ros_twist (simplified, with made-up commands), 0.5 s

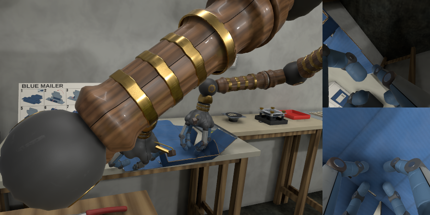R 592 1 27, 3 18 -98, 99 -13 0, 50, tips 0 -35 179, 34 0 179, 0 35 179, -35 0 179. L 515 320 41, 45 -10 -89, -89 2 -45, 15, tips 0 0 179, 34 0 132, 0 -34 132, -34 0 132. Base. Camera -192 643 457, 84 -49 -24, -50 -87 5

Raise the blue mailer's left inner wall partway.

right_twist: {linear: {x: 0.000, y: 0.000, z: 0.000}, angular: {x: 0.00, y: 0.00, z: 0.00}}
right_gripper: {position: 0.050}
right_thumb: {thumb_x: 0.000, thumb_y: 0.000, thumb_z: 0.000}
right_index: {index_x: 0.000, index_y: 0.000, index_z: 0.000}
right_middle: {middle_x: 0.000, middle_y: 0.000, middle_z: 0.000}
right_ring: {ring_x: 0.000, ring_y: 0.000, ring_z: 0.000}
left_twist: {linear: {x: 0.068, y: -0.003, z: -0.082}, angular: {x: -0.17, y: -0.28, z: 0.30}}
left_gripper: {position: 0.015}
left_thumb: {thumb_x: 0.000, thumb_y: 0.000, thumb_z: 0.000}
left_index: {index_x: 0.000, index_y: 0.000, index_z: 0.000}
left_middle: {middle_x: 0.000, middle_y: 0.000, middle_z: 0.000}
left_ring: {ring_x: 0.000, ring_y: 0.000, ring_z: 0.000}
cmd_vel: {linear: {x: 0.000, y: 0.000}, angular: {z: 0.000}}
